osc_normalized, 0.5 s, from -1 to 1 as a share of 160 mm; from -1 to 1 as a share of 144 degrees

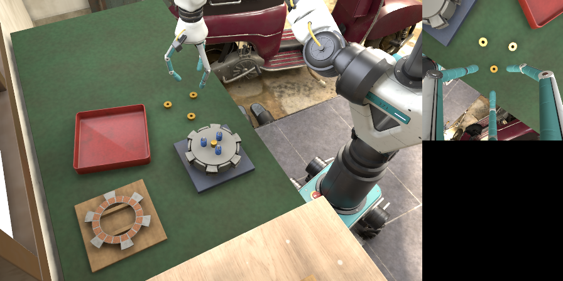R 367 -464 96, 0 0 -100, -6 -100 0, 71, tips 0 -42 199, 36 21 200, -36 21 199. Camera 808 128 787, -39 -44 -81, -77 64 2

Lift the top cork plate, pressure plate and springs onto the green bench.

[0.256, 0.559, 0.119, 0.001, -0.001, -0.116, -0.54, 0.000, -0.174, 0.007, 0.152, 0.088, 0.001, -0.152, 0.088, 0.001]
